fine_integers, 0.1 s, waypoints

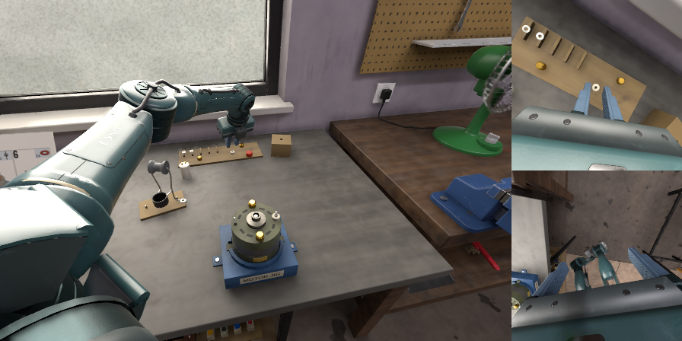R 351 -261 233, 1 0 -100, -37 -93 0, 110. L 637 504 57, 19 38 -91, 89 -45 0, 22. Base. Camera 101 48 473, 66 44 -61, 55 -83 0
35084,-26115,23307,-30828,5983,-98,11000,63715,50390,5738,-24366,-15012,-5417,2187,0,0,0

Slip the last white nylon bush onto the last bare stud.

35094,-26095,23354,-30830,5982,-92,11000,64032,50674,5326,-24604,-14779,-5476,2187,6,-3,-1
